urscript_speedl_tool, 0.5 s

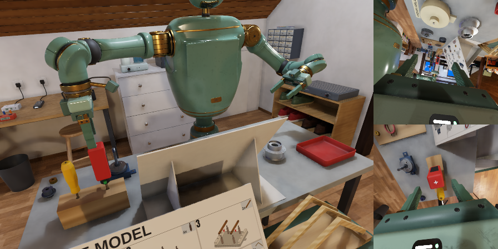R -278 263 507, 0 100 -1, 39 -1 -92, 75. L 400 302 907, -80 49 -34, 39 0 -92, 85. Base. Camera 516, -3 43 90, 100 6 0

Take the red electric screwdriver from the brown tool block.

speedl(in_tool([0.002, 0.000, 0.116, 0.00, 0.00, 0.00]), a=5) # right
rq_move(81) # right
speedl(in_tool([0.000, 0.000, 0.000, 0.00, 0.00, 0.00]), a=5) # left
rq_move(58) # left
set_base([0.000, 0.000, 0.000])
